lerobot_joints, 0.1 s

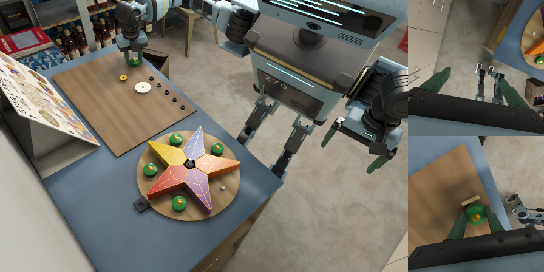R joints 135 111 -100 111 -93 94 -65, 295 -600 24, 0 0 -100, -91 41 0, 42. L joints 157 57 -90 122 -58 104 -111, 377 251 238, 0 0 -100, 0 -100 0, 110. Torso joints 327. Base. Camera 934 151 784, -53 -30 -79, -59 80 9
{"right_j1.pos": 134.9, "right_j2.pos": 111.2, "right_j3.pos": -99.5, "right_j4.pos": 111.4, "right_j5.pos": -93.2, "right_j6.pos": 93.7, "right_j7.pos": -65.3, "right_grip.pos": 39, "left_j1.pos": 156.8, "left_j2.pos": 57.4, "left_j3.pos": -89.8, "left_j4.pos": 122.0, "left_j5.pos": -58.1, "left_j6.pos": 104.2, "left_j7.pos": -111.3, "left_grip.pos": 100, "t1.pos": 327.0, "forward.pos": 0.0, "left.pos": 0.0, "turn_left.pos": 0.0}

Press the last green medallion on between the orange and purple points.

{"right_j1.pos": 135.0, "right_j2.pos": 111.1, "right_j3.pos": -98.1, "right_j4.pos": 111.4, "right_j5.pos": -92.7, "right_j6.pos": 95.1, "right_j7.pos": -65.3, "right_grip.pos": 30, "left_j1.pos": 156.8, "left_j2.pos": 57.4, "left_j3.pos": -89.8, "left_j4.pos": 122.0, "left_j5.pos": -58.1, "left_j6.pos": 104.2, "left_j7.pos": -111.3, "left_grip.pos": 100, "t1.pos": 327.0, "forward.pos": -0.1, "left.pos": -0.2, "turn_left.pos": 0.0}
